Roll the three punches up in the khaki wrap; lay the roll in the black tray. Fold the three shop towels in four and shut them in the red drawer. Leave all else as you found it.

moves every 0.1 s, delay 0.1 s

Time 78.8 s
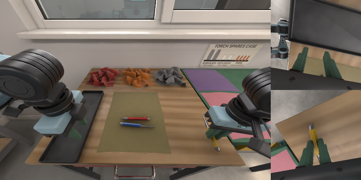C542 R567584282500600500401500515013e637536250 L456577283500600500501500600036e380525268 E500542

R491495503500490500500
R488496504500488500500
R484497504500487500500
R481497504500485500500
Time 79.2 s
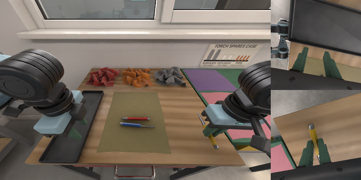C542 R562582283500600500400500499013e633535256 L456577283500600500501500600036e380525268 E500542

R479496505500484500500
R477497506500483500500
R476497506500482500500e481495522
R475497507500481500500e479494522
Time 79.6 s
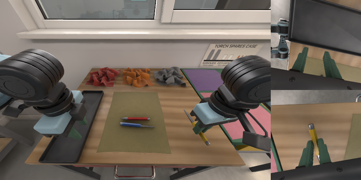C542 R553581285500600500403500474013e625534266 L456577283500600500501500600036e380525268 E500542

R475498507500481500500e478494521
R475499506500482500500e479499520
R476498506501483501500e480499517
R477499506501483501500
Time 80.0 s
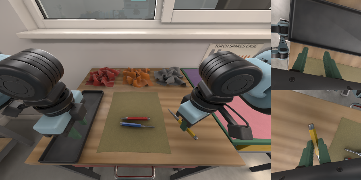C542 R542580288500600500415500448013e616532274 L456577283500600500501500600036e380525268 E500542

R478500506500483500500
R479500506500484500500
R479500506500484500500
R479500505500484500500
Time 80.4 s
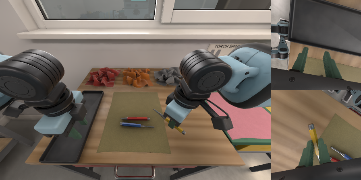C542 R531580291500600500433500426013e607533281 L456577283500600500501500600036e380525268 E500542

R478501506501484500500
R477501506501483500500
R477502506500482500500
R477502506500483500500e480498509
